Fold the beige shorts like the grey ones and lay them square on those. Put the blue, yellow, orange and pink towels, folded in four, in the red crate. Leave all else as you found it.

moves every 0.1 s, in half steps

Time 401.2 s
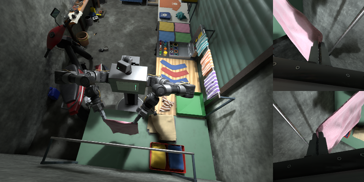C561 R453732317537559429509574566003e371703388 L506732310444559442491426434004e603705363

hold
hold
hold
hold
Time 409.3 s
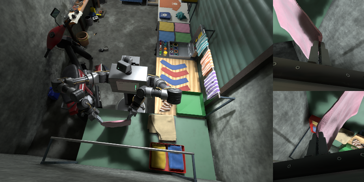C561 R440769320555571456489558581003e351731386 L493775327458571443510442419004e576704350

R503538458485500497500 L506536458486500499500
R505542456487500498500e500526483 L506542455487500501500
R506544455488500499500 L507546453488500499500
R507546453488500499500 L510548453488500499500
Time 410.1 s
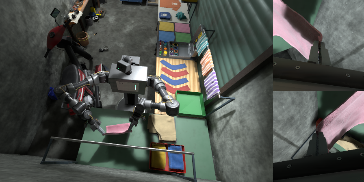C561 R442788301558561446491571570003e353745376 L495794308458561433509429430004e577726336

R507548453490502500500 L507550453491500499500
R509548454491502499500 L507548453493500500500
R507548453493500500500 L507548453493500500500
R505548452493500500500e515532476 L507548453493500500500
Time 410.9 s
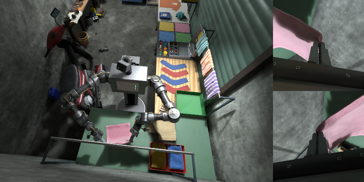C561 R445808281559555440492577563003e359760366 L498814288460555427508422437004e587754331

R503528472496502499500 L504528474497500500500
R502512487 L502512487497500500500
hold
hold
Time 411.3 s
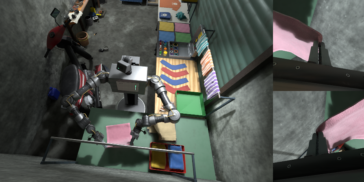C561 R445813277559553439492579561003e361763364 L498818284460554426508422439004e589760331

R499498502
L500500500
hold
hold
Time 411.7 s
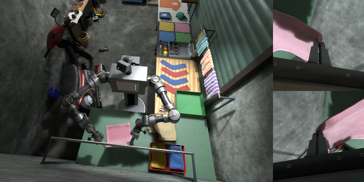C561 R445812277559553439492579561003e361763364 L498818284460554426508421439004e589760331

hold
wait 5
L501498498
R500498493 L502498494
R501498486497500500500 L502498487497500500500
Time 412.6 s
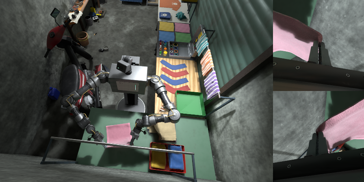C561 R445812276559553439492579561003e362763363 L499817283460553426508421439004e589760331

R503498475 L502500477
R505500469497500500500 L505500469496500499500
R505498466497500500500 L505498466
R505498466496500499500 L505498466
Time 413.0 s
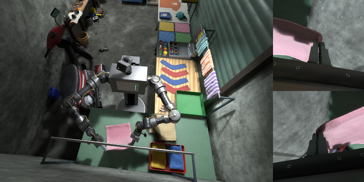C561 R446812270559552438492580560003e365763361 L499817277460552425508420440004e590761332

R505498466 L505498466497500500500e502498501
R505500466496500499500 L505498466496500499500e500500500
R505498466 L505498466496500499500e500504503
R504498468 L504498468e498504499
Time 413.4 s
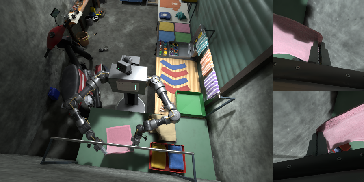C561 R447812264559551437492581558003e369765357 L500817271460551424508419442004e590762332

R503496472497500500500 L504498474497500500500
R503498482 L504498481
R501498491
R500498497
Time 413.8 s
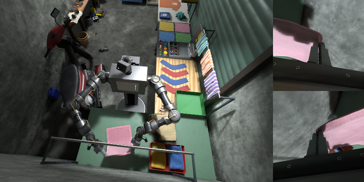C561 R448812259559550437492582557003e372765355 L501817266460550423508418443004e590762332

hold
hold
L500500500
hold
hold
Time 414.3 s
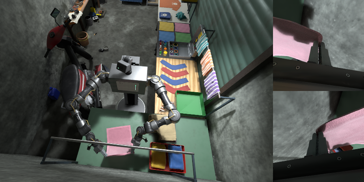C561 R447812259559550437492582557003e372765355 L501817266460550423508418443004e590762332

L498500499
hold
hold
L500500500
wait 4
R499500509 L500500510
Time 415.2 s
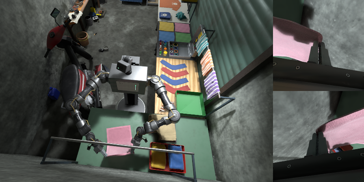C561 R447812259559550437492582557003e372765355 L501817266460550423508418443004e590762332

R499500519501500498500 L499502522
R498502530503500500500 L497504535503500500500
R495504538504500501500 L495504544504500501500
R494506542504500501500 L493504547504500501500
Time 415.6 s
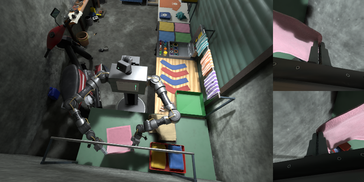C561 R447812264559551437492581558003e369765358 L500818271460551424508419442004e591763332

R494506545504500501500 L493506547504500501500e496492499
R494508545504500501500e476490522 L493508547504500501500
R493510547504498501500 L495508548506500499500
R492512549507498500500 L494510550507498500500
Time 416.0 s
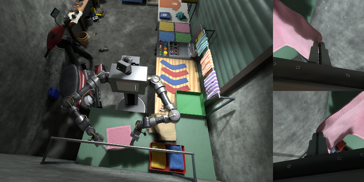C561 R446814273558553439492579561003e363764362 L499819281459553426509421439004e590761332

R490514552509498501500 L492510549507498500500
R490516552509498501500 L490512547507498500500
R491520550509498501500 L493514547509498501500
R492524549509498501500 L491520546509498501500
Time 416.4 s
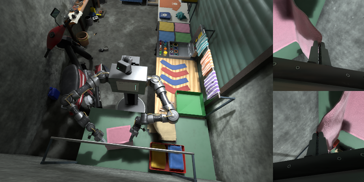C561 R443817285559557443491575566003e358764367 L497822292460557428510425435004e586761330

R492530549509498501500 L493526544510498500500e470498490
R490538547509498501500 L491534546510498500500e467502491
R490546545509498501500 L491540543509498501500e471512492
R491548543509498501500 L491546543509500501500e478522494
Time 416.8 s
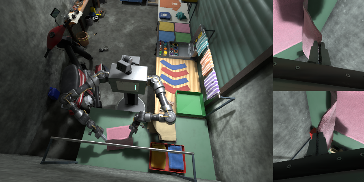C561 R442825294559561447489571570003e355766371 L495828301460561432511429430004e580762328

R491550543510498500500 L494550542510500500500
R491548543510498500500 L492546541512498501500
R491550546510498503500 L491546543510498503500
R491548546510500503500 L491542543509500501500
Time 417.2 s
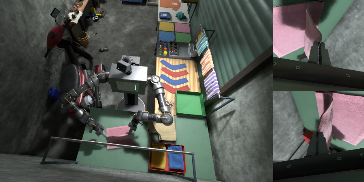C561 R440834302559564452488566574003e352771374 L493837309460565435513434426004e575768327

R491546546510500503500e491510513 L491542543509500501500
R491546546509500501500e488512516 L492542541509500501500
R491546543509500501500e493516512 L492542541510500503500
R493546544509500501500e492520514 L493540540510500500500
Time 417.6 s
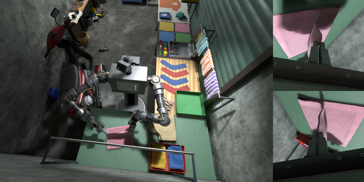C561 R438845313558569457487560579003e350774377 L491847319459569440513440421004e571774327

R494546542510500503500e493520512 L493540537510500500500
R493548540510500503500e496520509 L494542535509500501500
R494546535509500501500e497516508 L495542531510500503500
R494544532509500501500e498514506 L496540529510500503500
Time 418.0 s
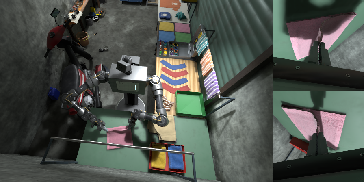C561 R436855321557572461486555582003e349778379 L490856326459572445514445418004e569782328

R496542529509500501500 L497538525509500501500
R497536525509500501500 L497532520507500500500
R498526516 L498522513506500502500
R497514508503500500500
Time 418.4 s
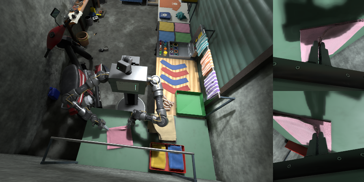C561 R436862326557575465486550585003e349781380 L489862330458575449515450415004e571788329

L500504503
hold
L500500500
hold
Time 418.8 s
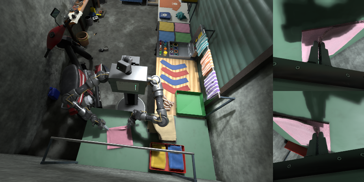C561 R435863326557575466486550585003e349781380 L489863330458575449515450415004e572789330

hold
R501496498506500502500 L502496501507500500500
R502492497513500502509 L500492503512500501508
R501490496519500504500 L500490503518500503500e511474495
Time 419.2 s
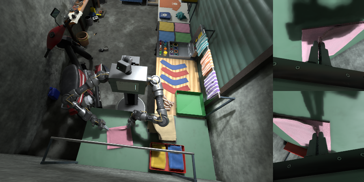C561 R436862326556577470486545588003e350780378 L489862331457577453515455412005e572788329

R500490497521500505514 L500492503522500504512e517474497
R502492501518500503500 L499492504518500503500e511480498
R499494504512500501512 L499494504510502503512e509488501
R498496506 L500496507506502502500
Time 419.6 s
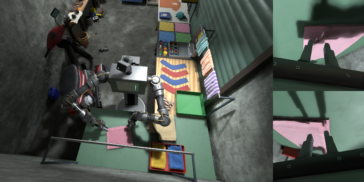C561 R436860326555581478485535592028e353776374 L489861331456581461516464408029e574784329

R498494506504500501506 L502494507504500501507
R495488506506500502500 L504488508506500499500
R489480505506500502500 L510480507507500500500
R483470500506500505500 L518470503507498498500
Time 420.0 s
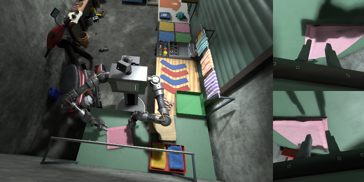C561 R434858327554582481485532594034e352774374 L490858333455582465516468406036e575780329

R480462493507502508500 L523464499508498496500
R481462489504502508500 L519464494508498493500
R484470488502500507500 L519470491506498495500
R491482491502500504500 L509480494
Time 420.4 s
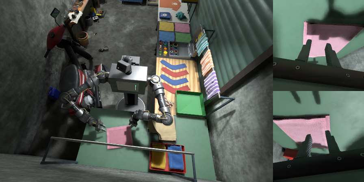C561 R430850325549585483484528595034e352768374 L495851332459585468516473405036e576771328

L504492498
hold
hold
hold
R508502503496494502503 L501502496500504497500
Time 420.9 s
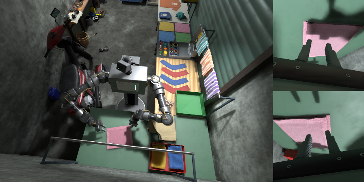C561 R430850324549586484484528595034e352767374 L495850331459586469516473405036e577770328

R516502505494486505500 L501504491496510495500
R525504506489476509500e519490474 L503504482496516492500
R532504506486470509500 L504504478494520491500
R538502505485468511500 L503502475494522491500
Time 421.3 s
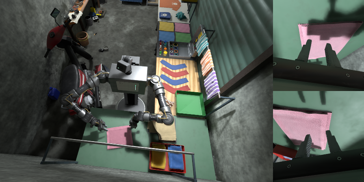C561 R436851326547587485466534588037e356766370 L495851328460587470503469405036e578769328

R537502507483468513503 L504504478494522491503
R537504507483466513500 L502504477494522491500
R536506509485466511500 L503504475494522488500
R535504506485468511500 L503504475494522488500
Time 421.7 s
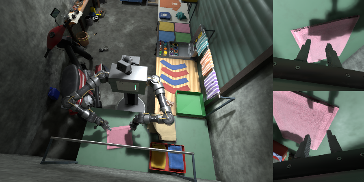C561 R443852327543589485443539572040e362765363 L496852323463589473485466407039e579769328

R535502506483468513500 L505504476494524491500
R537502507483466513500 L505504476494524491500
R538504505483466513503e541488468 L505502476493522490500
R538504505486468512500 L504502478493522490500e491484496
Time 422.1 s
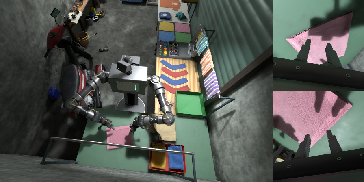C561 R451853328538591484425541552040e369764357 L497853318465590475467463413039e579768328

R535504506486468512505 L502504477495522489500
R535502506485466511500 L503504475495522489500
R535502506483466513500 L503504475494522491500
R537504507483468513500 L505504476493522490500
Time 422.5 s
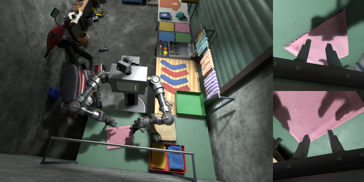C561 R458853329534592483412538528045e378762351 L497854313467592477451463421039e577765328

R537504507485468511500 L505504476493522490500
R537504507485468511500 L505504476495522489500
R535504506483466513503 L503504475495522489500
R536504504483466513500 L503504475493522490500
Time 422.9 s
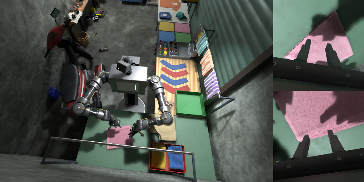C561 R466854331531593480405532501049e388761346 L498855308471593479436465431039e575764327

R536502504485468511504e553490479 L503504475493522490500
R538502505485468511500 L505502476494522491500
R538502505485466511500 L503502475494522491500
R537504507485466511500 L505504476494522488500
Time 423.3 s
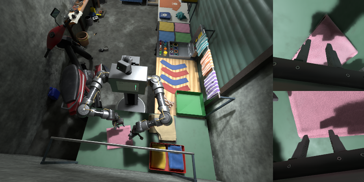C561 R474855332528593476406523476050e399760342 L499855303474594479424467444039e572763327

R537504507483468513500 L503504475494522488503
R535504506483468513500 L502504477494522491500
R538502505485468511504 L503504475494524491500
R538502505485468511500 L506504475493522490500
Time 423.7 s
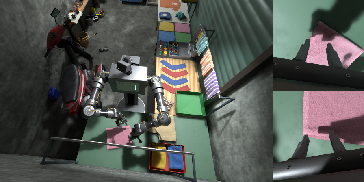C561 R480856333527592472411512455050e410759339 L500856298477595479415470457042e568761326

R538502505485466511505 L505504476493522490500
R536502504483466513500e556492494 L502502477495522489500
R536502504483468513500e557488497 L503502475495522489500
R538502505485468511500 L504502474493522490500
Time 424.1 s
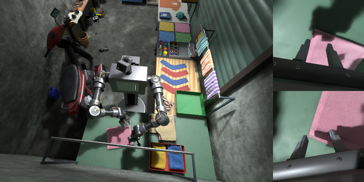C561 R489856334526591467426497432055e422758338 L501857292482596478406476475042e564760326

R537504507485468511500 L505504476493522490500
R529502504487474511503 L503502480496518492500e478490499
R520502503490482507500 L501504486496512495500
R512510501495490504500 L500512493498506496500
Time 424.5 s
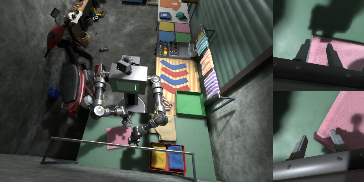C561 R495857335526590464439486422058e430758338 L501858288484596477403481487042e561759326

R503522502 L501522498498502499500
R500534500 L500532500
R500538500 L500538500
R500534500 L500534500
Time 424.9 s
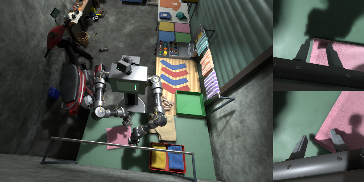C561 R495864335526590464440486421058e431764338 L501865288484596477403481487042e560763325

R499526502 L500526503
R500518500 L499518502
R499514502 L500514500
R500510500 L500510500
